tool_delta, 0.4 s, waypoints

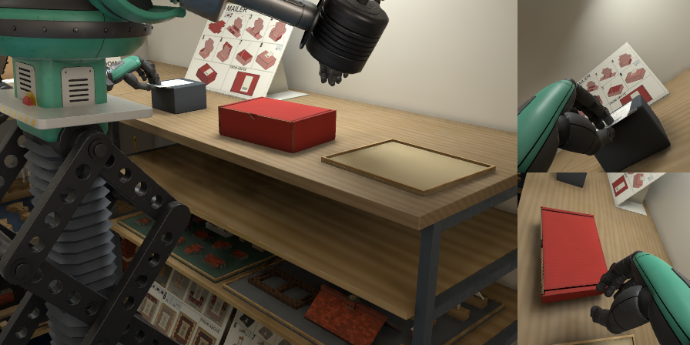R 147 226 1282, -16 98 -9, -21 5 98, 21, tips 15 29 124, 21 64 125, 4 65 125, -13 65 122, -27 68 109. L -290 304 1656, 60 61 53, -46 79 -39, 2, tips 15 -38 124, 21 -54 126, 4 -55 125, -13 -52 122, -27 -52 109. Base. Camera 1205, 0 32 95, 100 1 0

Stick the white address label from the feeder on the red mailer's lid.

R500501500500500500501t500500501i500500500m500500500r500501500l500500500 L500502502499500500498t501491497i500507498m500503499r500504498l500502500 B500500500
